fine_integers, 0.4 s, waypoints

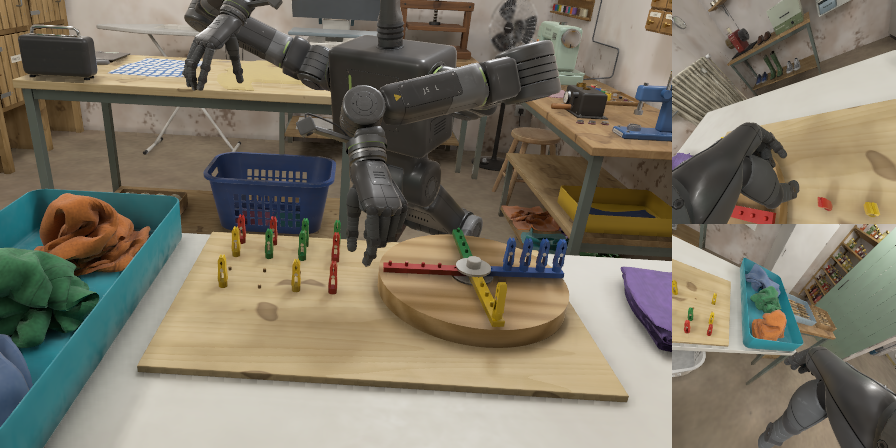R 437 -186 273, 0 0 -100, 100 0 0, 96, tips 15 -12 123, 21 106 124, 4 106 125, -13 107 122, -28 104 102. L 619 341 112, 15 -5 -99, -46 -89 -2, 22, tips 15 -21 125, 15 -73 125, 6 -43 74, -10 -40 66, -22 -39 59. Base. Camera 1253 773 510, -72 -55 -42, -62 78 4
43698,-18607,27255,-22221,-22198,-2,9600,1496,-1203,12307,2111,10564,12424,395,10632,12533,-1255,10667,12163,-2815,10435,10223,61903,34122,11184,30296,-7440,2425,2203,1499,-2101,12468,1512,-7264,12511,607,-4343,7390,-975,-4012,6614,-2166,-3923,5942,0,0,0

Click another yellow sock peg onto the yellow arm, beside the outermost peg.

43711,-18645,27303,-22216,-22202,-13,9600,1492,-1200,12307,2112,10562,12425,393,10631,12533,-1256,10666,12164,-2816,10434,10224,65072,23882,8826,27244,-13944,2189,2212,1486,-2113,12467,1492,-7270,12504,652,-4352,7414,-978,-4002,6619,-2130,-3913,5894,-1,4,1
